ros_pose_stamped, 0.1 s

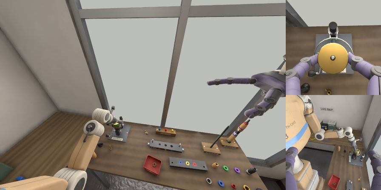R 375 -173 580, -23 92 -31, 97 24 -1, 126, tips 0 -74 146, 0 74 147. L 507 311 161, 50 3 -87, 7 -100 0, 43, tips 0 29 146, 0 -30 146. Base. Camera 103 18 740, 79 18 -58, 22 -98 0
right_pose: {position: {x: 0.3754, y: -0.1735, z: 0.5803}, orientation: {x: -0.500, y: -0.635, z: -0.358, w: 0.467}}
right_gripper: {position: 0.1261}
right_thumb: {thumb_x: 0.0000, thumb_y: -0.0744, thumb_z: 0.1461}
right_index: {index_x: 0.0000, index_y: 0.0736, index_z: 0.1467}
left_pose: {position: {x: 0.5069, y: 0.3110, z: 0.1612}, orientation: {x: -0.965, y: -0.035, z: -0.259, w: 0.008}}
left_gripper: {position: 0.0429}
left_thumb: {thumb_x: 0.0000, thumb_y: 0.0294, thumb_z: 0.1455}
left_index: {index_x: 0.0000, index_y: -0.0300, index_z: 0.1463}
base: {forward: 0.0000, left: 0.0000, turn_left: 0.000}

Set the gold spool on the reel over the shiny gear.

right_pose: {position: {x: 0.3753, y: -0.1735, z: 0.5803}, orientation: {x: -0.500, y: -0.635, z: -0.358, w: 0.467}}
left_pose: {position: {x: 0.5059, y: 0.3108, z: 0.1584}, orientation: {x: -0.965, y: -0.035, z: -0.258, w: 0.008}}
left_gripper: {position: 0.0279}
left_thumb: {thumb_x: 0.0000, thumb_y: 0.0134, thumb_z: 0.1415}
left_index: {index_x: 0.0000, index_y: -0.0060, index_z: 0.1393}
base: {forward: 0.0000, left: 0.0001, turn_left: 0.000}
